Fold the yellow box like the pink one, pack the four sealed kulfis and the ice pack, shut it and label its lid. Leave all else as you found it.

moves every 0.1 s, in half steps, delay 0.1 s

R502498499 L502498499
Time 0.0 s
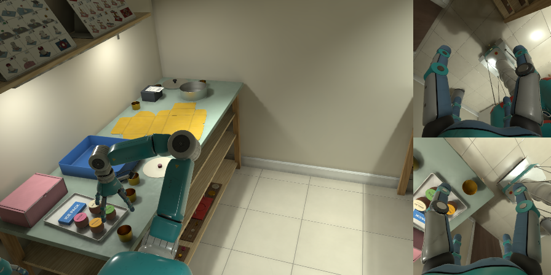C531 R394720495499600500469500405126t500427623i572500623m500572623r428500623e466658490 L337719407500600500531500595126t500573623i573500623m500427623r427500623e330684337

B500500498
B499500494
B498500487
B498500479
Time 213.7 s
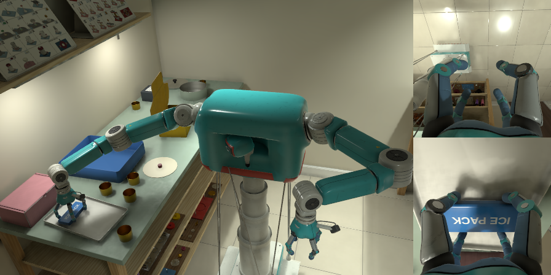C531 R325770544500600500411500455094t500445623i552500623m500552623r448500623e385700582 L554731445500600500540500408068t500541623i541500623m500460623r460500623e624673465

Rt500504500i499500500m500499500r505500500
Rt500504500r505500500
Rt500502500i494500500m500494500r505500500
Rt500508500i485500499m500485499r513500499
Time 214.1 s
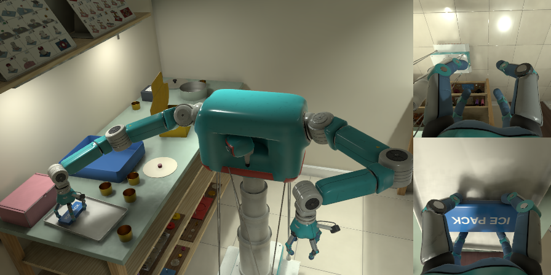C531 R325770544500600500411500455089t500448623i551500623m500551623r451500623e385700582 L554731445500600500540500408068t500541623i541500623m500460623r460500623e624673465

Rt500514499i477500497m500477497r521500497
Rt500515499i477500497m500477497r521500497
hold
hold
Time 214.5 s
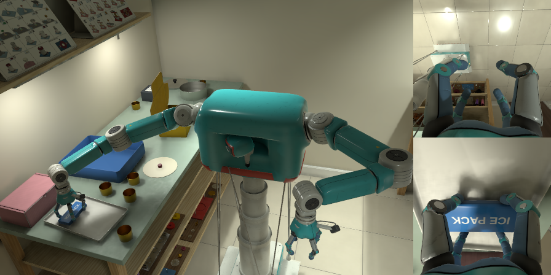C531 R325770544500600500411500455084t500450623i548500623m500548623r454500623e385700582 L554731445500600500540500408068t500541623i541500623m500460623r460500623e624673465

hold
hold
hold
R500498500
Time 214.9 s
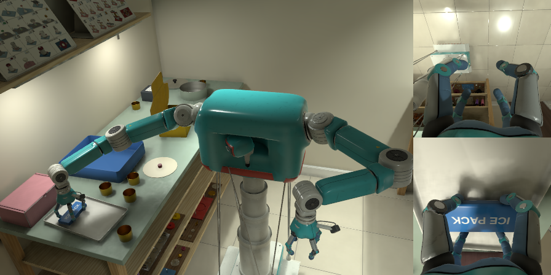C531 R325770544500600500411500455084t500450623i548500623m500548623r454500623e385700582 L554731445500600500540500408068t500541623i541500623m500460623r460500623e624673465

hold
hold
hold
R501466502
R501430502
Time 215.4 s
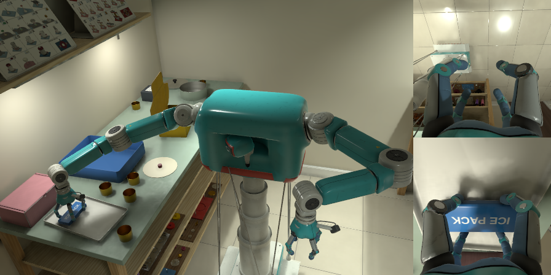C531 R325771544500600500411500455084t500450623i548500623m500548623r454500623e385700582 L554731445500600500540500408068t500541623i541500623m500460623r460500623e624673465

R500400504
R506392501e491440530
R522396493500498500500
R545410481500496500500
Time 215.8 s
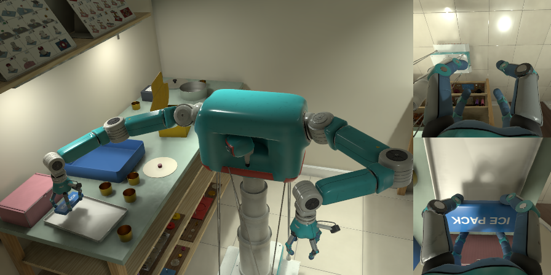C531 R325753544500600500411500455084t500450623i548500623m500548623r454500623e383691588 L554731445500600500540500408068t500541623i541500623m500460623r460500623e624673465

R571440466500494500500
R589470457500492500500
R599486454499490498500m501478497
R600490453499490498500m501478497
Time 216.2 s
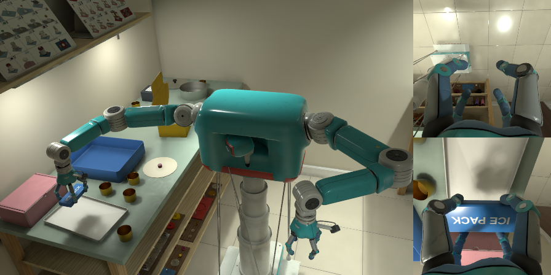C531 R338740537499600500413499451084t500450623i548500623m500548623r454500623e382682595 L554731445500600500540500408068t500541623i541500623m500460623r460500623e624673465

R600488453499490498500m501478497
R596488453499490498500m501478497
R578490462500492500500m502478497
R555492474500494500500m502478497
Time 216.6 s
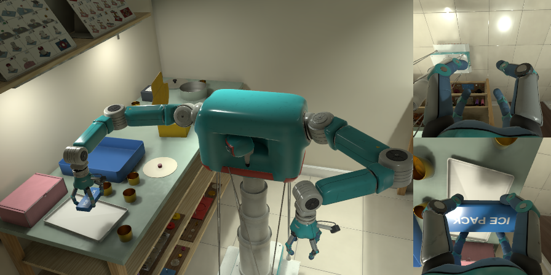C531 R359738526500600500416500445084t500450623i548500623m500548623r454500623e382682596 L554731445500600500540500408068t500541623i541500623m500460623r460500623e624673465

R530494488m502479497
Rm502479497
Rm502478497
Rm502478497
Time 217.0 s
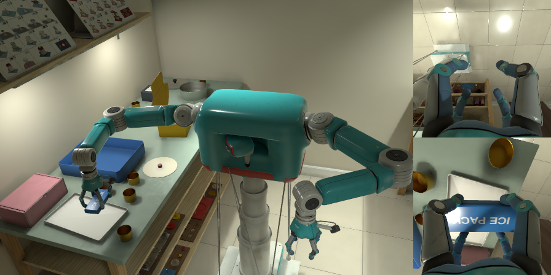C531 R367737523500600500418499443084t500450623i548500623m500548623r454500623e382683594 L554731445500600500540500408068t500541623i541500623m500460623r460500623e624673465

Rm502478497
Rm502479497 B497500500
Rm502479497 B492500500
Rm502478497 B485500500
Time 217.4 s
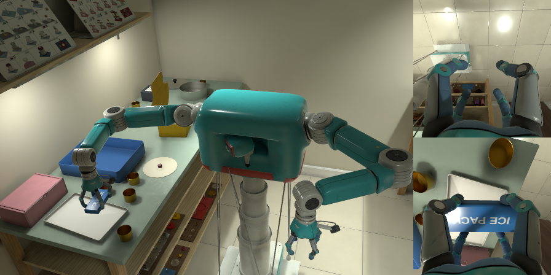C531 R367738523500600500418500443084t500450623i548500623m500548623r454500623e382683594 L554731446500600500540500408068t500541623i541500623m500460623r460500623e624673465

Rm502478497 B479500500
Rm502478497 B472500500
Rm502479497 B466500499
Rm502479497 B461500499
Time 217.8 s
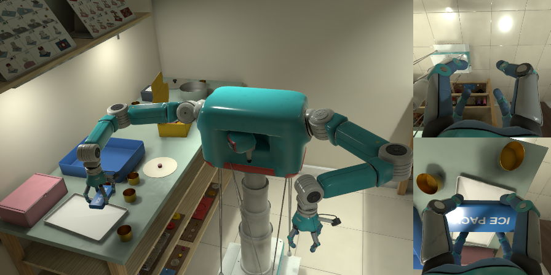C531 R370737531500600500418500443084t500450623i548500623m500548623r454500623e385683602 L558731454500600500540500408068t500541623i541500623m500460623r460500623e628673474

Rm502478497 B456500499
Rm502478497 B450500499
Rm502478497 B445500499
Rm503479497 B441501499
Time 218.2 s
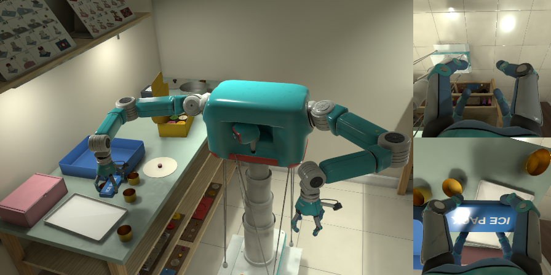C531 R376738548500600500418500443084t500450623i548500623m500548623r454500623e392683620 L564731472500600500540500408068t500541623i541500623m500460623r460500623e634673492

Rm503479497 B437501499
R501496502m503478497 B434500500
Rm503478497 B432500501
Rm503478497 B429500501
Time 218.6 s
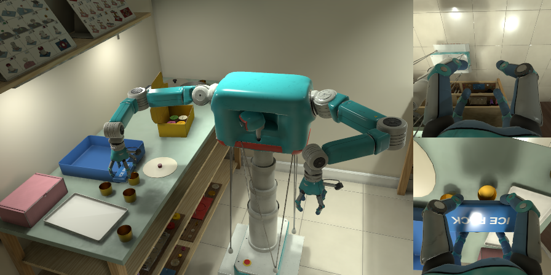C531 R385737574500600500418500443084t500450623i548500623m500548623r454500623e401683645 L573731497500600500540500408068t500541623i541500623m500460623r460500623e643673517

Rm503479497 B427500501
Rm503479497 B426500501
Rm503478497 B426500501
Rm503478497 B426500502
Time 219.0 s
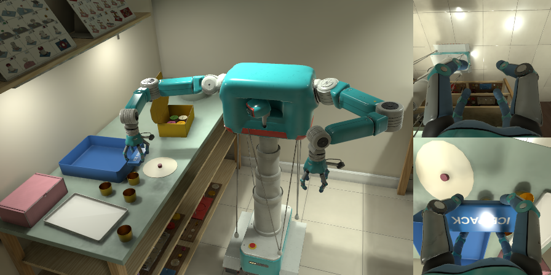C531 R396737603500600500418500443084t500450623i548500623m500548623r454500623e412683674 L584731526500600500540500408068t500541623i541500623m500460623r460500623e654673546

Rm503478497 B426500502
Rm503479497 B427500502
Rm503479497 B429500502
Rm503478497 B432500502
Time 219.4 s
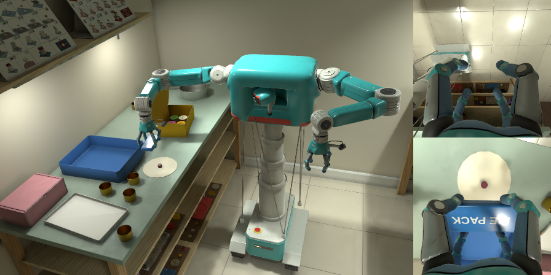C531 R407737633500600500418500443084t500450623i548500623m500548623r454500623e422683704 L595731556500600500540500408068t500541623i541500623m500460623r460500623e665673576

Rm503478497 B435500501
Rm503478497 B438500501
Rm503479497 B441500501
Rm503479497 B445500501
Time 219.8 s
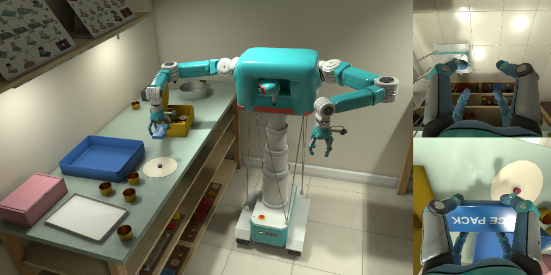C531 R417737659500600500418500442084t500450623i548500623m500548623r454500623e432683730 L605731583500600500541500409068t500541623i541500623m500460623r460500623e675673603

Rm504478497 B450500501
Rm504478497 B456500501
Rm504478497 B461500501
Ri477500497m504479497 B467500501
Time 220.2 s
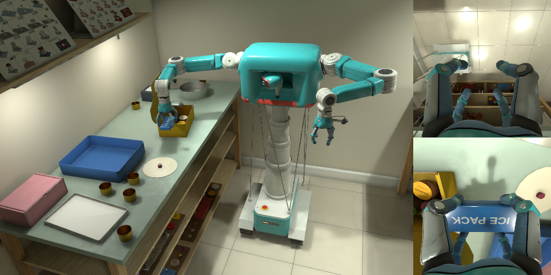C531 R424737679500600500418500442084t500450623i548500623m500548623r454500623e439683750 L612731603500600500541500409068t500541623i541500623m500460623r460500623e682673623

Rm504479497 B473500501
Rm504478497 B479500500
Ri478500497m504478497 B485500500
Rm504478497 B492500500
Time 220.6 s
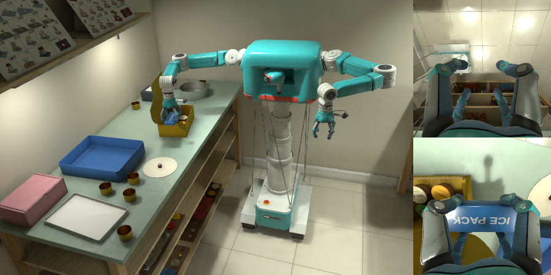C531 R428737690500600500418500442084t500450623i548500623m500548623r454500623e443683762 L616731615500600500541500409068t500541623i541500623m500460623r460500623e686673635

Rm504478497
Rm504478497
Rm504478497
Rm504478497
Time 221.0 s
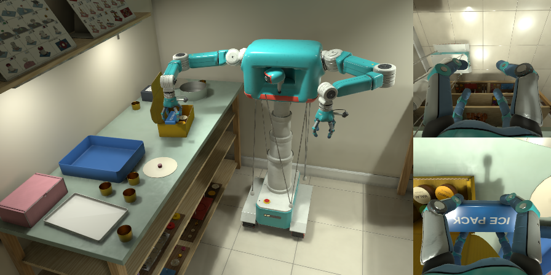C531 R429737692500600500418500442084t500450623i548500623m500548623r454500623e444683764 L617731616500600500541500409068t500541623i541500623m500460623r460500623e687673637

Rm504478497
Rm504478497
Rm504478497
Rm504478497
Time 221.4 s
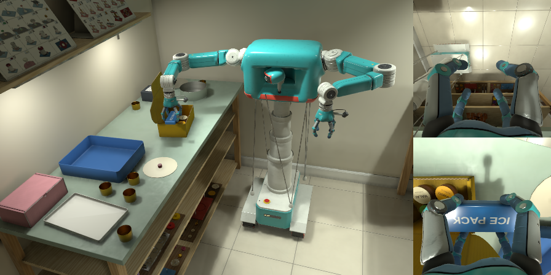C531 R429737692500600500418500442084t500450623i548500623m500548623r454500623e444683763 L617731616500600500541500409068t500541623i541500623m500460623r460500623e687673637

Rm504478497
Rm504478497
R501498513m504478497
R503502541m504478497
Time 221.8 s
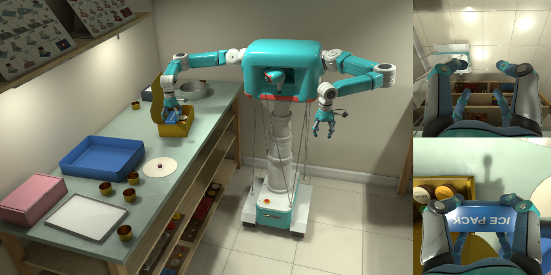C531 R429737692500600500418500442084t500450623i548500623m500548623r454500623e444683763 L617731616500600500541500409068t500541623i541500623m500460623r460500623e687673637

R502508570m504478497
R503512590m504478497
R503514598502498499500m504478497
R506514598m504478497e545338514
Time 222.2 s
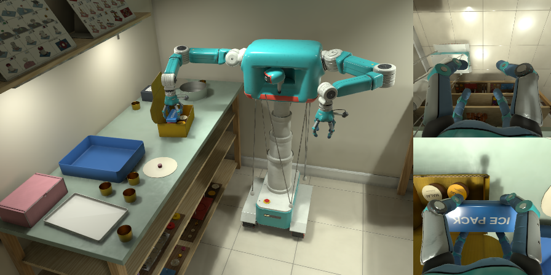C531 R429740705500600499418499442084t500450623i548500623m500548623r454500623e446672775 L617731616500600500541500409068t500541623i541500623m500460623r460500623e687673637

R505520594m504478497r519500497e549348483
R501530587m504478497e536406479
R500546567m504478497
R498562534m504478497
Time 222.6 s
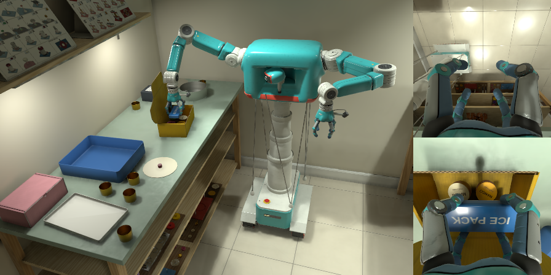C531 R430745725500600500419500441084t500450623i548500623m500548623r454500623e455644774 L617731616500600500541500409068t500541623i541500623m500460623r460500623e687673637

R500562512m504478497
R501546502m504478497
R500526500m504478497
R500510500m504478497
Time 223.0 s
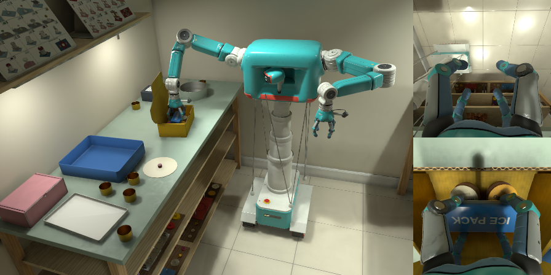C531 R430758729500600500419500441084t500450623i548500623m500548623r454500623e451653777 L617731616500600500541500409068t500541623i541500623m500460623r460500623e687673637

Rm504478497
Rm504478497
Rm504478497
R501498502m504478497
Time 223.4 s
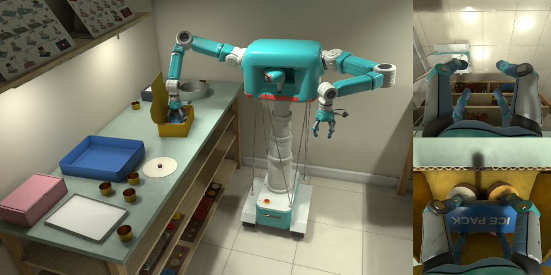C531 R430759729500600500419500441084t500450623i548500623m500548623r454500623e451655778 L617731616500600500541500409068t500541623i541500623m500460623r460500623e687673637

Rm504478497
Rm505478497
Rm505478497
Rm505478497
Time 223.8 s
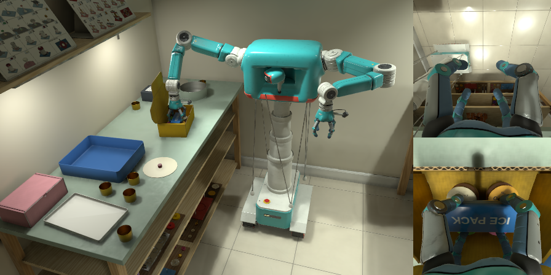C531 R430759729500600500419500441084t500450623i548500623m500548623r454500623e451655778 L617731616500600500541500409068t500541623i541500623m500460623r460500623e687673637

Rm505478497
Rm505478497
R500496500m505478497
R500498500t500510499i483500498m503484498r514500498
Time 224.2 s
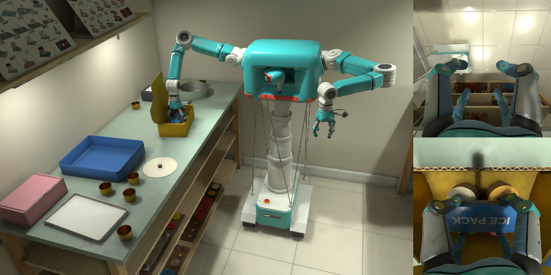C531 R430759729500600500419500441084t500450623i548500623m500548623r454500623e451655778 L617731616500600500541500409068t500541623i541500623m500460623r460500623e687673637

Rt500503500i494500500m501494500r505500500
R499500503t500499500i501500500m500501500r499500500
Rt500498500i502500500m500502500r498500500
Rt500497500i503500500m500503500r497500500
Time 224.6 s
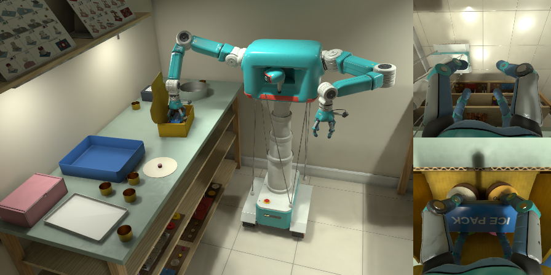C531 R430759729499600500419500441087t500449623i550500623m500549623r452500623e451655778 L617731616500600500541500409068t500541623i541500623m500460623r460500623e687673637

Rt500496500i504500500m500504500r496500500
Rt500496500i504500500m500505500r493500500
Rt500499500r495500500
Ri501500500m500502500
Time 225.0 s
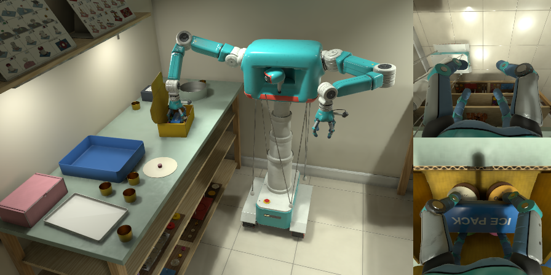C531 R430759729500600500419500441095t500445623i554500623m500553623r448500623e451656778 L617731616500600500541500409068t500541623i541500623m500460623r460500623e687673637

hold
R501492502
R501466502
R503434501
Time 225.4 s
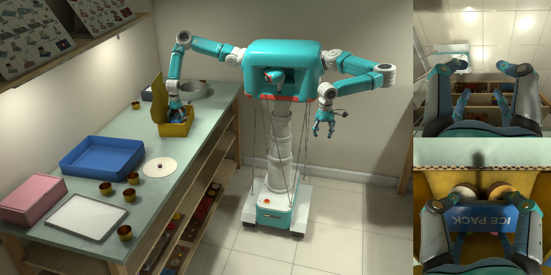C531 R430758729500600500419500441097t500445623i555500623m500555623r445500623e451655778 L617731616500600500541500409068t500541623i541500623m500460623r460500623e687673637

R508412495500492500500
R515406486499480498500
R524428475499464498500
R535454466500450500500
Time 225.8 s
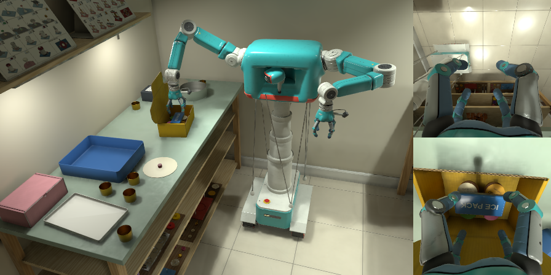C531 R432740727500600500426500433097t500445623i555500623m500555623r445500623e458639773 L617731616500600500541500409068t500541623i541500623m500460623r460500623e687673637

R539476461500444500500
R541486460500444500500
R541490460500444500500e485524498
R538490459500444500500e480532499
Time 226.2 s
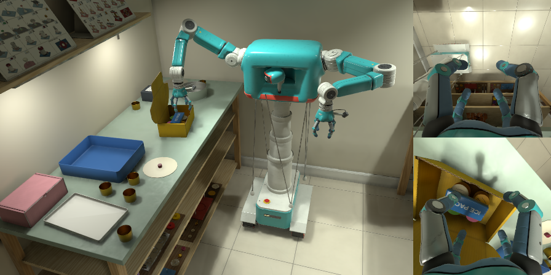C531 R440736718500600500458500409097t500445623i555500623m500555623r445500623e458638774 L617731616500600500541500409068t500541623i541500623m500460623r460500623e687673637

R541492460500444500500
R541490460500444500500
R539490461500444500500e452632521
R536490460500446500500
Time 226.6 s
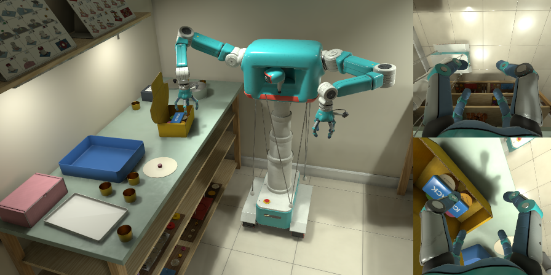C531 R449734709500600500499500400097t500445623i555500623m500555623r445500623e453649775 L617731616500600500541500409068t500541623i541500623m500460623r460500623e687673637

R540490455498444501500
R541490457500444500500
R542490459500444500500
R542490459500444500500
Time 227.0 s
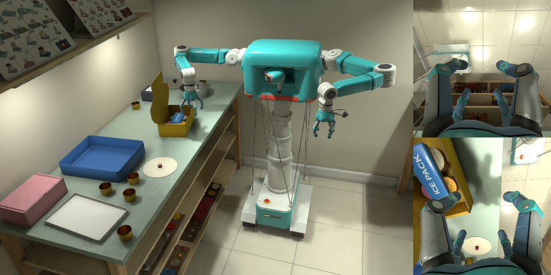C531 R456733701500600500535500406097t500445623i555500623m500555623r445500623e445674772 L617731616500600500541500409068t500541623i541500623m500460623r460500623e687673637

R541492457500444500500
R541492457500446500500
R543492456500446500500
R543490456500444500500
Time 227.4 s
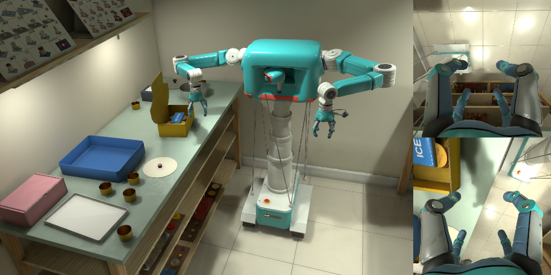C531 R466731690500600500573500432097t500445623i555500623m500555623r445500623e444685760 L617731616500600500541500409068t500541623i541500623m500460623r460500623e687673637

R543490456500444500500
R543492456500446500500e504502440
R545492455499446498500e506490442
R545490455499444498500e509488440
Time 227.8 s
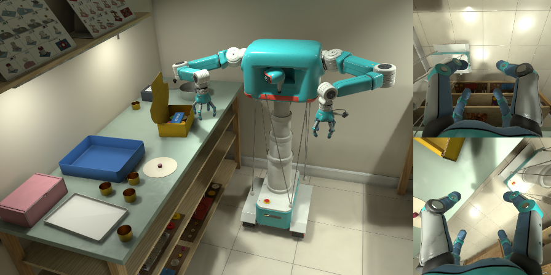C531 R475730681500600500593501463097t500445623i555500623m500555623r445500623e445689746 L617731616500600500541500409068t500541623i541500623m500460623r460500623e687673637

R546492454500444500500e512496438
R546492454500444500500e517500434
R545490455500444500500e519496438
R543490456500446500500e520490442
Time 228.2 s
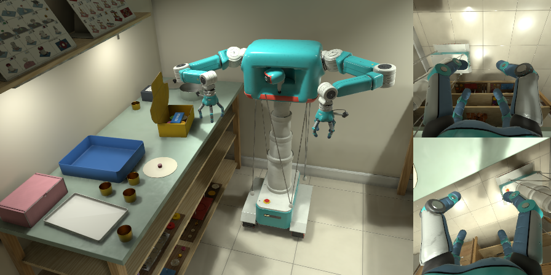C531 R485728669500600501600500509097t500445623i555500623m500555623r445500623e447688732 L617731616500600500541500409068t500541623i541500623m500460623r460500623e687673637

R541492460499452498500e520494449
R535494466499458498500
R520494480498476501500
R507496496498492501500
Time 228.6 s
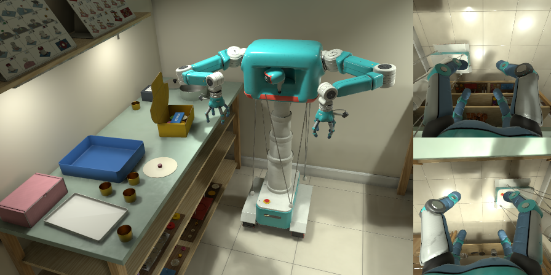C531 R493727661500600500591500542097t500445623i555500623m500555623r445500623e452687720 L617731616500600500541500409068t500541623i541500623m500460623r460500623e687673637

hold
R499498503
hold
B501500496
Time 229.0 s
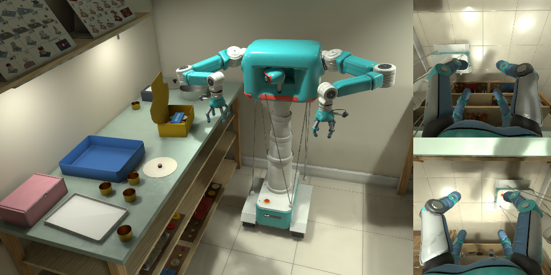C531 R493727661500600500591500542097t500445623i555500623m500555623r445500623e452687719 L617731616500600500541500409068t500541623i541500623m500460623r460500623e687673637

B502500490
B504500482
B506499474
R499496503 B507498467
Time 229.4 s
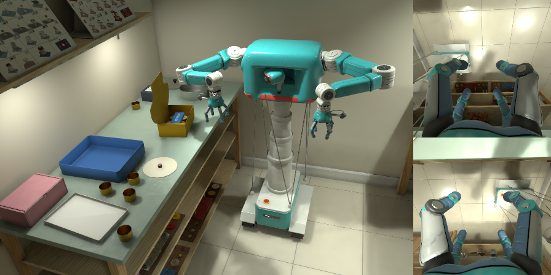C531 R491727663500600500592500539097t500445623i555500623m500555623r445500623e452687721 L613731614500600500538500407068t500541623i541500623m500460623r460500623e684673633

R498498501 L497498499 B508497461
B510496456
R498498501 B512494452
B513493449
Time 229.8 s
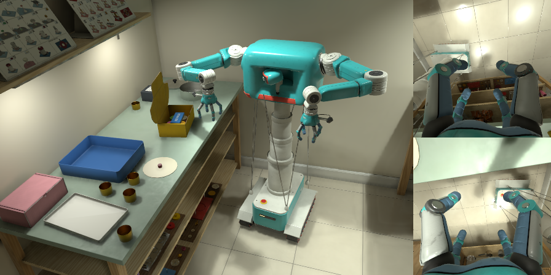C531 R481727673500600500596500526097t500445623i555500623m500555623r445500623e450687735 L595731608500600500525500403068t500541623i541500623m500460623r460500623e670673619

L498498501 B514491448
B515489446
B517486443
R498500501 B518484442
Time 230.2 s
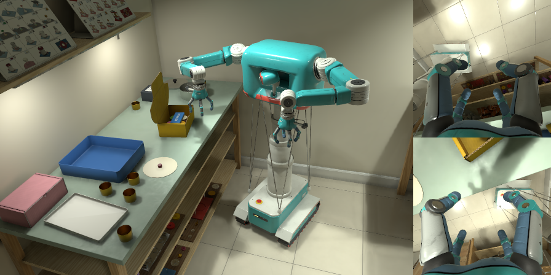C531 R469727690500600500600500506097t500445623i555500623m500555623r445500623e451687757 L567731604500600500504500400068t500541623i541500623m500460623r460500623e643673599

B519482442
B521479441
B523477439
B523475437
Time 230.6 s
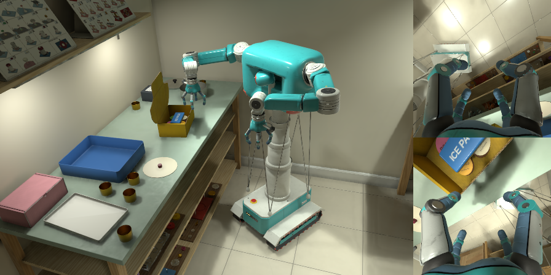C531 R459727712500600500598500483097t500445623i555500623m500555623r445500623e457687781 L534731605500600500481500402068t500541623i541500623m500460623r460500623e608673582

L498498501 B523473436
R501496502 B523471438
B522468439
B521466439
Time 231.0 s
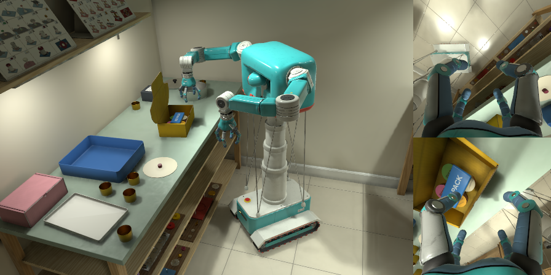C531 R453727736500600500591500459097t500445623i555500623m500555623r445500623e468687803 L499731614500600500457500410068t500541623i541500623m500460623r460500623e565673574

B521464442
B520461446
B519459449
B517457453
